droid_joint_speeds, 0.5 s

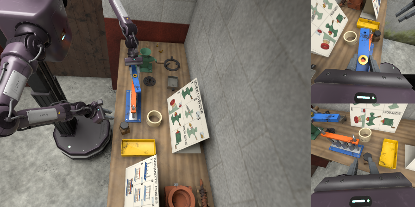R joints 20 92 -86 130 20 -21 -119, 355 -266 216, 66 26 -71, 37 -93 0, 31. L joints 75 44 -107 99 -24 6 -119, 483 12 235, 13 -69 -71, -98 -19 0, 34. Torso joints 929. Base. Camera 481 -790 1162, 12 54 -83, 99 -3 12

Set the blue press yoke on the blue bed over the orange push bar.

[0.00, 0.00, 0.00, 0.01, 0.00, -0.01, -0.01, 0.72, -0.04, -0.49, 0.00, -0.37, -0.06, 0.15, -0.11, 1.00, 0.000, 0.000, 0.000, 0.000]
